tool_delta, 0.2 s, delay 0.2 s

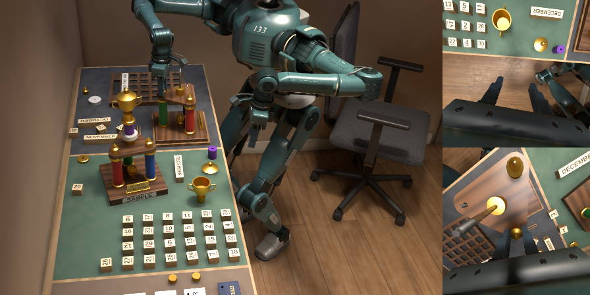R -170 1023 1685, 0 100 0, -18 0 -98, 24. L 135 996 1376, -14 99 0, 2 1 100, 54. Base. Camera 1202, 2 60 80, 100 -4 0

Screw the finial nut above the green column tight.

R500500500500500572515 L500500500 B500500500
